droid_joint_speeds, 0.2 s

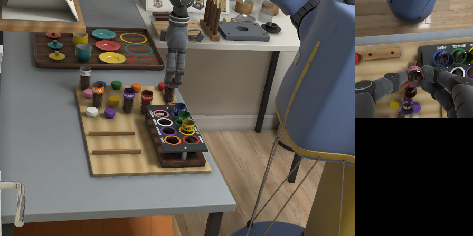R joints 126 22 -106 124 -65 25 101, 565 33 150, 0 7 -100, -6 100 7, 26, tips 0 -25 176, 15 23 178, -15 23 178. Torso joints 507. Base. Camera 728 1701 960, -10 -86 -49, -99 4 13

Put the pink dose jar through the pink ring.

[0.07, -0.18, 0.15, -0.21, -0.07, 0.13, 0.74, 0.93, 0.000, 0.000, 0.000, 0.000, 0.000, 0.000, 0.000, 0.000, 0.000, 0.009, 0.000, 0.000, 0.00]
